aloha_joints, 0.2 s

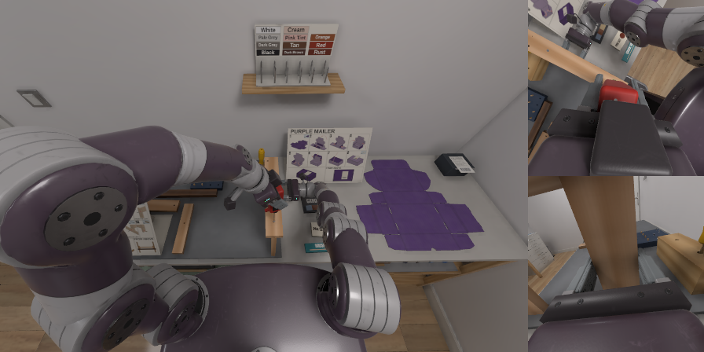R joints 10 116 6 12 -98 -96 -135, 531 -53 123, 1 100 -1, 100 -1 0, 70. L joints -31 -5 17 126 46 27 -80, 320 -51 413, 15 -47 -87, -95 -31 0, 46. Torso joints 853. Base. Head -1 53. Camera 17 -3 921, 60 -1 -80, -2 -100 0
[-0.540, -0.089, 0.293, 2.191, 0.800, 0.470, -1.393, 0.49, 0.182, 2.030, 0.101, 0.217, -1.702, -1.683, -2.361, 0.74, 0.853, 0.000, 0.000, 0.000, -0.022, 0.925]

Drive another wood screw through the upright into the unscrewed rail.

[-0.540, -0.076, 0.306, 2.186, 0.809, 0.465, -1.412, 0.38, 0.181, 2.029, 0.102, 0.218, -1.697, -1.688, -2.361, 0.63, 0.853, 0.000, 0.000, 0.000, -0.022, 0.925]
